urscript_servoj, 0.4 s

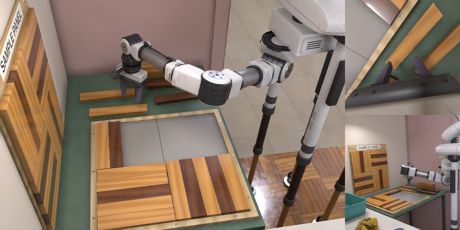R joints -35 103 89 99 -99 -86 -110, 756 -142 79, 9 -1 -100, 71 -70 7, 57. Torso joints 536. Base. Camera 904 984 977, -20 -72 -67, -96 27 0
servoj([-0.6030, 1.8028, 1.5545, 1.7224, -1.7265, -1.5042, -1.9179])
rq_move(122)
set_torso([0.536])
set_base([0.000, 0.000, 0.0000])

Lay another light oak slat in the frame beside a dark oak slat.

servoj([-0.4570, 1.8081, 1.5300, 1.7390, -1.7608, -1.5521, -1.7860])
